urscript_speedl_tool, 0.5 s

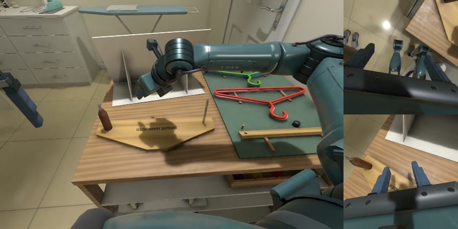R -83 299 429, -47 75 46, 69 0 72, 47. L -294 194 171, 0 100 0, 91 0 41, 110. Base. Head -24 43. Camera 432, 0 68 73, 100 0 0

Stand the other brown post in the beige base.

speedl(in_tool([-0.033, 0.225, -0.101, -0.61, -0.01, 0.68]), a=5) # right
rq_move(145) # right
speedl(in_tool([0.000, 0.000, 0.000, 0.00, 0.00, 0.00]), a=5) # left
rq_move(0) # left
set_base([0.000, 0.000, 0.000])
set_head([0.00, 0.00])
